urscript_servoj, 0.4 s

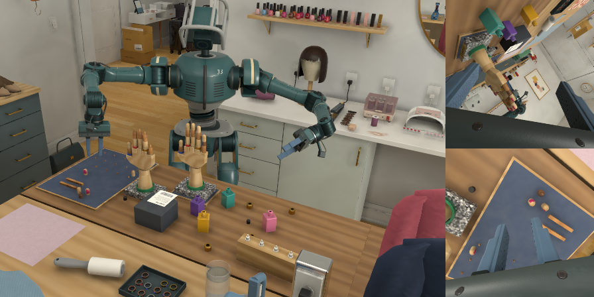R joints 111 54 -113 74 -82 85 0, 544 -417 201, 7 -7 -99, 29 -95 9, 30. L joints 54 66 -51 80 139 -62 -123, 545 304 212, 37 -85 -38, 72 0 70, 100. Torso joints 438. Base. Camera 2016 -13 960, -89 5 -45, 4 100 3
servoj([1.9288, 0.9457, -1.9663, 1.2839, -1.4356, 1.4889, -0.0016]) # right
rq_move(185) # right
servoj([0.9460, 1.1576, -0.8977, 1.3937, 2.4239, -1.0810, -2.1507]) # left
rq_move(24) # left
set_torso([0.438])
set_base([0.000, 0.000, 0.0000])

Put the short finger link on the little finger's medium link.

servoj([1.7790, 1.0132, -1.9692, 1.1995, -1.4530, 1.2793, 0.1421]) # right
set_base([0.000, 0.000, -0.0002])
